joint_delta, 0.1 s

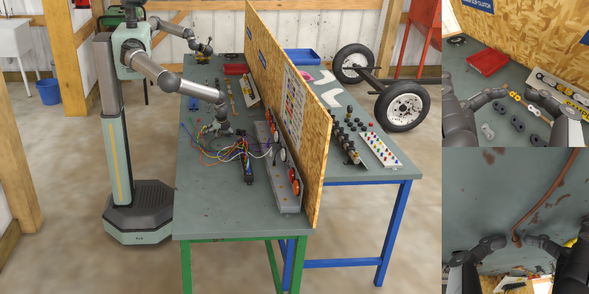R joints 78 58 -104 85 -49 18 -42, 545 -292 4, 5 46 -89, -95 29 9, 25, tips 0 -23 129, 23 104 128, 0 21 131, -23 101 130. L joints 65 87 -76 125 -43 -63 -134, 562 516 227, 73 50 -47, 57 -82 1, 25, tips 0 23 129, 23 -102 129, 0 -20 131, -23 -103 129. Torso joints 821. Base. Camera 420 -2284 1057, 5 87 -49, 100 -6 0

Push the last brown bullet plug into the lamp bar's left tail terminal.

R499501500501500500500499t500500501i500499501m500500500r500501499 L500500500500499500501501t500500500i500500500m500500500r500500500 B500500500
